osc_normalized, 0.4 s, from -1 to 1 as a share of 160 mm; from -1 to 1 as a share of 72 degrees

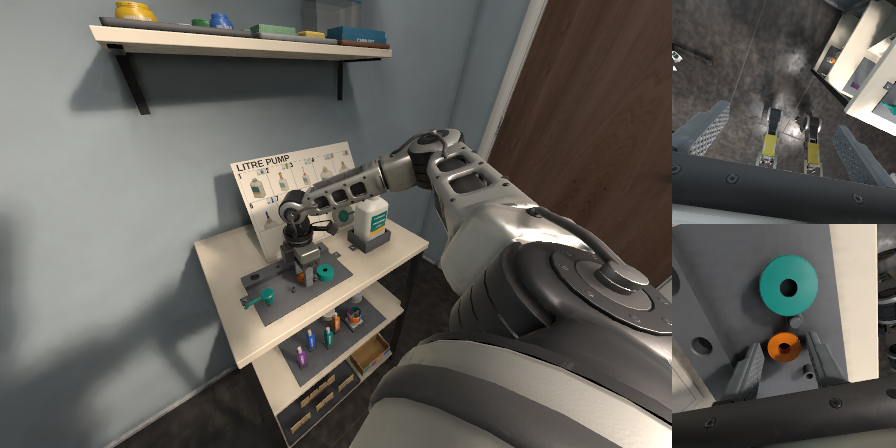R 440 -329 25, 0 0 -100, -97 26 0, 46. L 477 139 333, 0 0 -100, 0 -100 0, 110. Base. Head -49 34. Camera 98 -67 471, 55 -63 -55, -76 -66 0

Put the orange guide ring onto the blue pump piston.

[0.000, -0.001, -0.005, 0.000, 0.000, 0.000, 0.46, 0.000, 0.000, 0.000, 0.000, 0.000, 0.000, -1.00, 0.000, 0.000, 0.000, 0.000, 0.000]
